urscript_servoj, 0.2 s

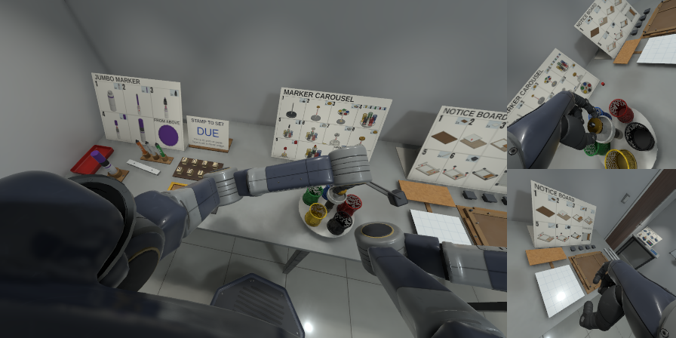R joints -1 50 57 113 -24 -99 -29, 420 -475 252, 14 2 -99, 74 -67 9, 22, tips 17 21 107, 17 72 108, 6 44 74, -10 40 66, -21 39 60. L joints -6 51 -56 91 16 -93 48, 470 -107 191, 0 0 -100, -95 32 0, 10, tips 4 -29 124, 24 -64 125, 6 -45 69, -10 -42 62, -21 -41 56. Torso joints 608. Base. Camera 101 27 681, 55 23 -81, 39 -92 0
servoj([-0.0208, 0.8731, 0.9964, 1.9766, -0.4124, -1.7250, -0.5066]) # right
rq_move(196) # right
set_thumb([0.017, 0.021, 0.107]) # right
set_index([0.017, 0.072, 0.108]) # right
set_middle([0.006, 0.044, 0.074]) # right
set_ring([-0.010, 0.040, 0.066]) # right
set_little([-0.021, 0.039, 0.060]) # right
servoj([-0.1105, 0.8962, -0.9807, 1.5876, 0.2853, -1.6183, 0.8300]) # left
rq_move(228) # left
set_thumb([0.004, -0.029, 0.124]) # left
set_index([0.024, -0.064, 0.125]) # left
set_middle([0.006, -0.045, 0.069]) # left
set_ring([-0.010, -0.042, 0.062]) # left
set_little([-0.021, -0.041, 0.056]) # left
set_torso([0.608])
set_base([0.000, 0.000, 0.0000])

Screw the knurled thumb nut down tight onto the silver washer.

servoj([-0.0209, 0.8732, 0.9960, 1.9753, -0.4128, -1.7242, -0.5060]) # right
rq_move(197) # right
set_thumb([0.016, 0.021, 0.107]) # right
set_index([0.016, 0.072, 0.108]) # right
servoj([-0.1096, 0.8957, -0.9807, 1.5856, 0.2855, -1.6161, 0.8280]) # left
rq_move(255) # left
set_thumb([0.008, -0.050, 0.121]) # left
set_index([0.023, -0.046, 0.120]) # left
set_base([0.000, 0.000, 0.0001])
